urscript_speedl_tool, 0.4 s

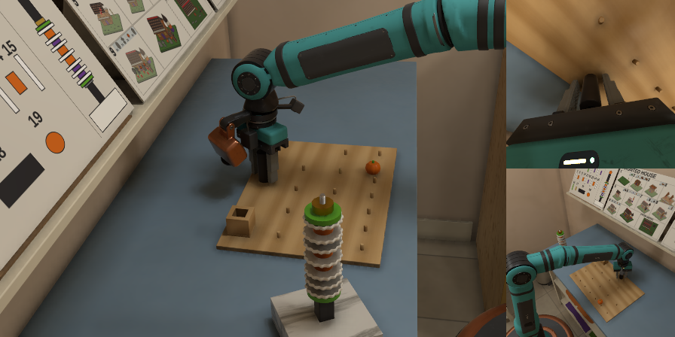R -25 715 1155, 0 100 0, 65 0 -76, 43. Camera 1564, -4 52 85, 100 7 0

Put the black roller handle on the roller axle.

speedl(in_tool([-0.002, 0.002, -0.002, 0.00, 0.00, 0.00]), a=5)
rq_move(249)
